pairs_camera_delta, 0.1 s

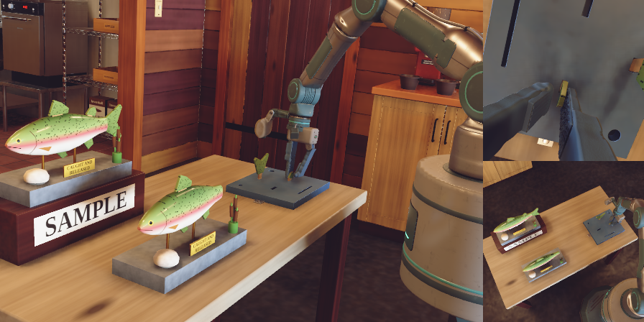R 149 39 1775, -14 98 16, -86 -20 48, 14. Base. Camera 547, 8 -96 -27

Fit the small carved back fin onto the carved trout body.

position x=+0 y=+0 z=-1 rotation rx=+0.4 ry=+0.0 rz=+0.2 grip=-14 | base forward=+0 left=+0 turn_left=+0.0
